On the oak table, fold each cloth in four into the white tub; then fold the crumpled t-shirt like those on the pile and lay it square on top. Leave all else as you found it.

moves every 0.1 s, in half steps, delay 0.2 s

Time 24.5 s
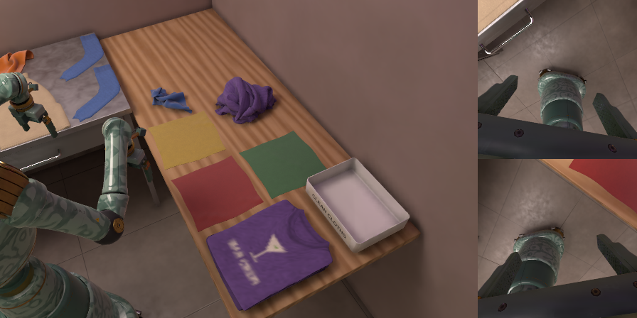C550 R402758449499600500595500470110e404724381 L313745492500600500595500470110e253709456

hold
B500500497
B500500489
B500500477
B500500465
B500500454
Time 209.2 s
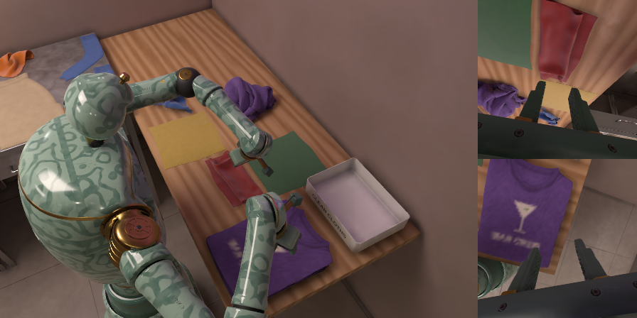C550 R522728367522597512584487447050e488696294 L495750458477588542412500453035e456685483

hold
hold
hold
R500502500 L500502500
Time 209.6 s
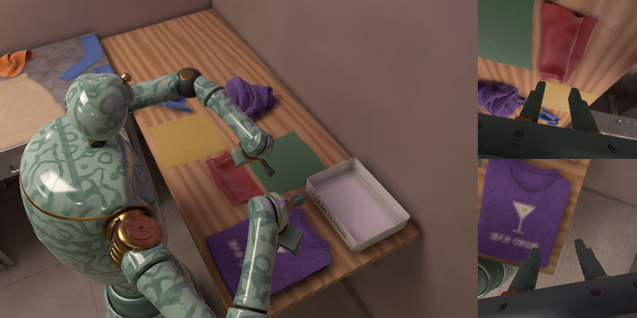C550 R523728367523597512584487447050e489696294 L496750457478588542412500453035e457685483

R499514502e502514501 L499514502e502498497
R500530500e503526500 L500532500e506504495
R500546500499500502500e503536500 L500546500e511518498
R502550501e502540497 L500550500499500502500e512526501
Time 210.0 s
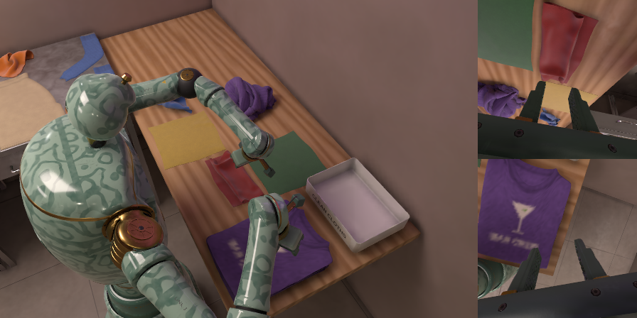C550 R523729367523597512584487447050e489697294 L496750457478588542412500453035e457685483

R499546502e502540497 L500546500e510528502
R497542500e502540497 L498540499e512530504
R498544499e502540497 L500542500e511530505
R500542500e502540497 L500544500e511530505
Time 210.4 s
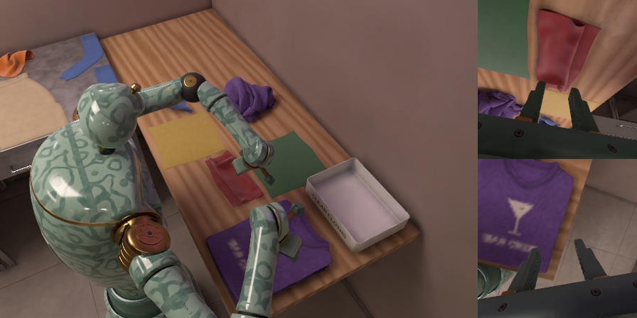C550 R523740367522597512584488447050e490705294 L496762457477588542412499453035e459690483

R500540500e501538498 L499542502e511528505
R497536500e501534498 L497534500e511524505
R496530499e501534498 L498528499e509520504
R498520499501500498500e501532498 L498518499501500498500e508510503
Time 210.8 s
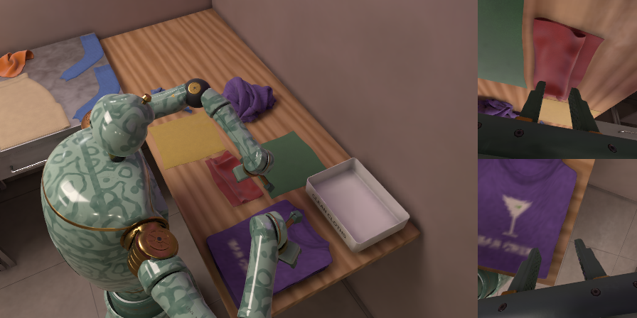C550 R523749367522597512584488447050e490713293 L496771457477588542412499453035e462696484

R498508499 Le504500498
hold
hold
hold
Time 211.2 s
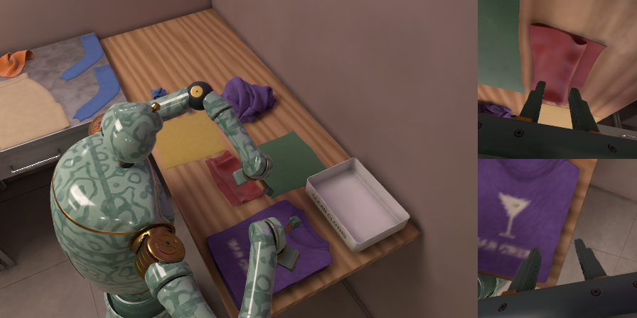C550 R523754367523597512584487447050e491719293 L496775457478588542412500453035e463699484

hold
R500500500 L502514497502500501500
L505528493
L509536491503500502500
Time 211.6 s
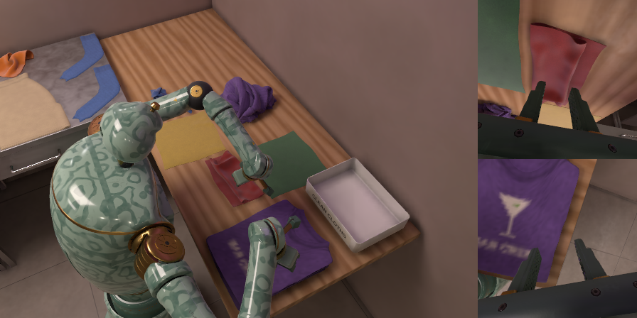C550 R523753367523597512584487447050e491718293 L496775457478588542412500453035e463698484

L510536492503500502500
L509536491503500502500e511538481
L507534493504500501500e509544487
L507534493504500501500e509544484
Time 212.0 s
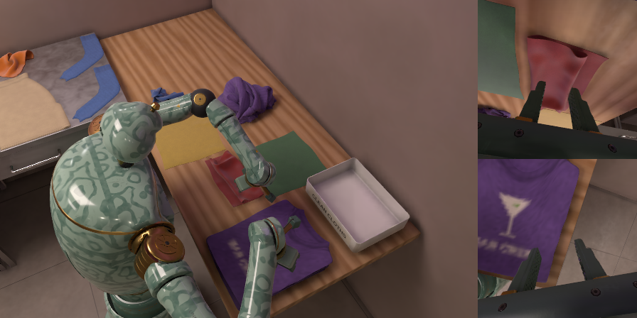C550 R523753367523597512584487447050e491718293 L497781456476587544412500453035e465704480

L507534493e508548489
L505530493502500501500e503540492
L501524498e501532498
L500518500e500522500
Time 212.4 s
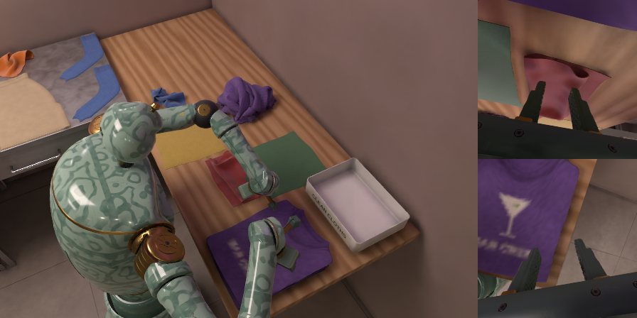C550 R523753367523597512584487447050e491718293 L499789454475585546412500453035e467713477

L500518500
L498518499
L498516499
L497512500
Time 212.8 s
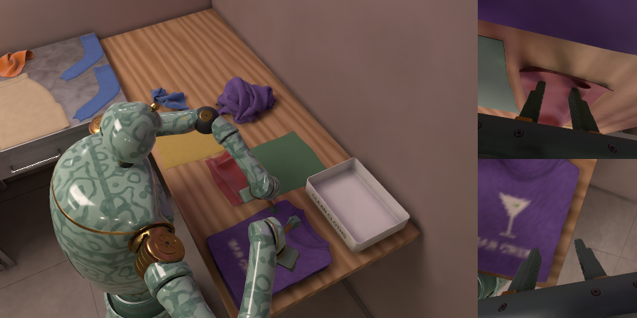C550 R523753367523597512584487447050e491718293 L500794454474585546412499452035e467719477

hold
hold
L497512500498500499490
L497512500500500497490
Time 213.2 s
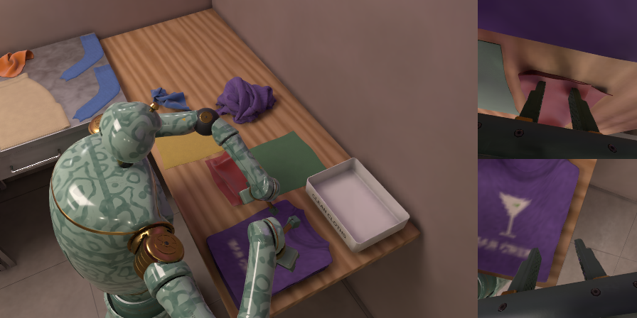C550 R522753367523597512584487447050e491718293 L500795454474585547412499453035e467720476

L500512503
hold
L500512503500498500490
L500512503500498500490
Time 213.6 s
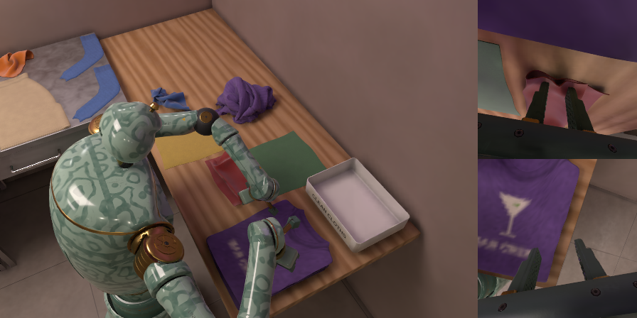C550 R522753367523597512584487447050e491718293 L499795454475585547412500453025e467720476

L500512503500500497492
hold
L500512503500500497495
L500512503498500499495
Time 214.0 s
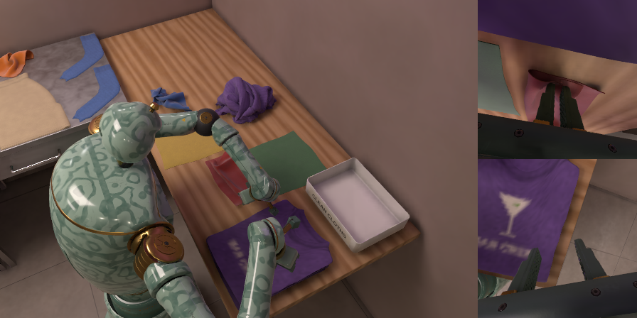C550 R522753367523597512584487447050e491718293 L499795453474584547412499453009e467720476

hold
hold
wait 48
L502502504495500497510
L503492502492500494520
